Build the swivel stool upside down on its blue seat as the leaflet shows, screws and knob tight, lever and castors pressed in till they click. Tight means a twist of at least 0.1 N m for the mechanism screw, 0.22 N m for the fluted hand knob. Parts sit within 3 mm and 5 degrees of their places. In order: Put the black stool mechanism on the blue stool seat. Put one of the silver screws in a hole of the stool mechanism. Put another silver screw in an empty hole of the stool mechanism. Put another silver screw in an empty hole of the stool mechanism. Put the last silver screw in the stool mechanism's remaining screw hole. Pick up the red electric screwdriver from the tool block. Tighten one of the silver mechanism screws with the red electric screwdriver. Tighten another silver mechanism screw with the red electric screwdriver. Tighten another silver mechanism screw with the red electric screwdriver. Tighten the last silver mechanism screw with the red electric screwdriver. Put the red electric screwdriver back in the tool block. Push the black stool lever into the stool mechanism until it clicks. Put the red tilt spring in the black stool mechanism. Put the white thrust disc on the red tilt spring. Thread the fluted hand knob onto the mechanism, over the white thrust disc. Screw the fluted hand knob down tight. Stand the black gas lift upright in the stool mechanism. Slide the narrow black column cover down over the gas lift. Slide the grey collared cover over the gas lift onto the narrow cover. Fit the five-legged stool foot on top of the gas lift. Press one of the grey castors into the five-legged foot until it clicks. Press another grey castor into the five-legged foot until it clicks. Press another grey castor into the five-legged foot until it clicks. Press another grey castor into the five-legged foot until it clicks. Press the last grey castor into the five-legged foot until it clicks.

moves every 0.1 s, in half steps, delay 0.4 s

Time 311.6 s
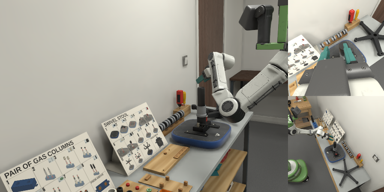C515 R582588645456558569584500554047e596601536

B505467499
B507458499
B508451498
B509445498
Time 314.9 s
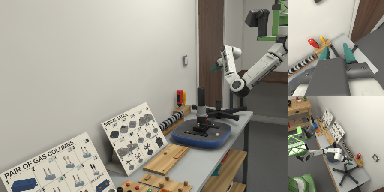C515 R628591750457559569585499553047e642602640

R482556473496492493500e541534478
R482562470495490491500e545534479
R487566469495488488500e552536481
R491570468497488487500e559540483
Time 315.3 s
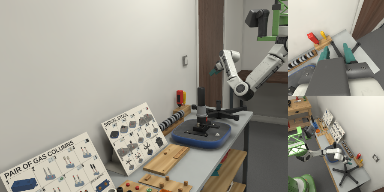C515 R624600745457562565582496558047e648608637

R494574468497488487500e565540486
R498576470497488487500e572538491
R502574472498488486500e577536497
R508572475498488486500e580534505
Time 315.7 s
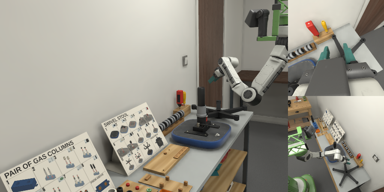C515 R621614739457567560576492564047e659616632

R511570482500488484500e583532513
R515566490503488485500e585528522
R519560497503488485500e586524532
R520552504504488486500e585518543
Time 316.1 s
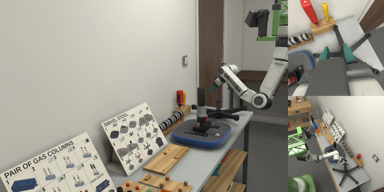C515 R621630733459573555569485570047e675624631

R520544514505490488500e583512553
R518532524508490488500e578506562
R515524532509488489500e573498572
R506510537509488492500e565492581
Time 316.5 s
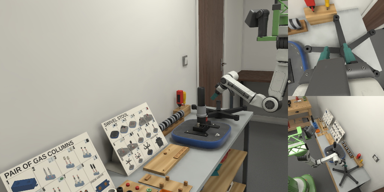C515 R625643732463576554561476575047e693629638

R501506541508488493500e557484588
R488498542506488495500e547476594
R481496540502488496500e537468598
R476496534497486497500e530462599
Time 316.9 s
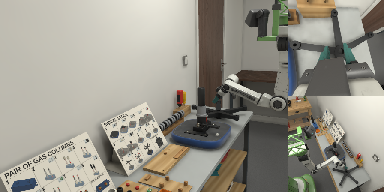C515 R628648739465575556553467578047e709629653

R474500525492488497500e523458597
R474502519487490498500e516452595
R476504515483490496500e510446592
R481504511482492494500e503440587
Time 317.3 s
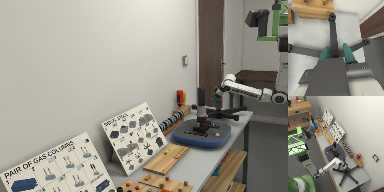C515 R624648748462576553543464583047e717623673

R482504507482494492500e498436584
R487502506481498490500e494434579
R492500507480500489500e489432573
R498496507478502487500e487430567
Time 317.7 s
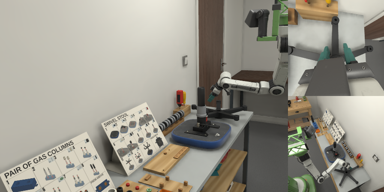C515 R619649751462582543538471588047e719612693

R502494506478504487500e484430561
R505492503480506486500e482430555
R510488502480508486500e481430548
R513486502481508484500e481432543
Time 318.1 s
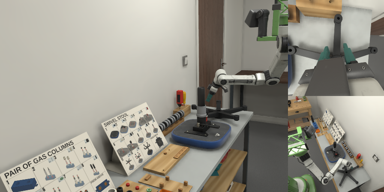C515 R617649752468590531536481591047e717597708

R515484503481510484500e479436537
R517484501483510486500e481440533
R516482500485510486500e481442527
R517480498485510486500e483448523
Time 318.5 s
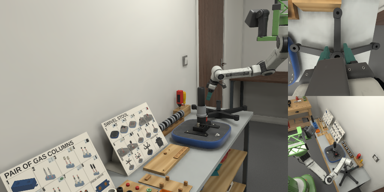C515 R619647753479596519539490591047e713583719

R514478498487510488500e484450519
R513480500488510489500e486458515
R511480498492510491500e486464512
R509484498493508492500e489470509
